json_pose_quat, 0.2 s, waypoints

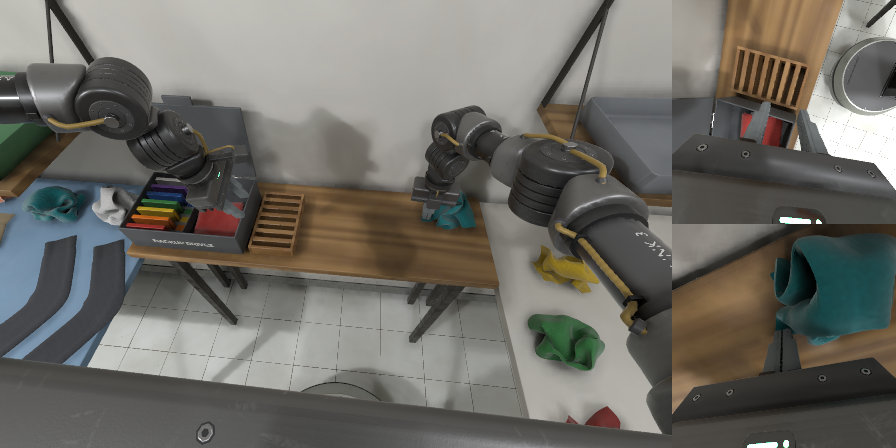R 646 -198 25, 1 -4 -100, -13 -99 4, 1. L 502 254 191, 21 -25 -94, -98 -5 -20, 38. Base. Head 6 54. Camera 123 7 679, 58 6 -81, 10 -99 0
{"right": {"position": [0.646, -0.198, 0.025], "rotation": [0.019, 0.998, -0.064, 0.005], "gripper": 0.001}, "left": {"position": [0.502, 0.254, 0.191], "rotation": [0.019, 0.706, -0.688, 0.166], "gripper": 0.038}, "base": [0.000, 0.000, 0.000], "head": [0.100, 0.951]}

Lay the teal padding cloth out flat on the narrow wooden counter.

{"right": {"position": [0.645, -0.195, 0.040], "rotation": [0.010, 0.998, -0.055, 0.008], "gripper": 0.005}, "left": {"position": [0.502, 0.255, 0.191]}}
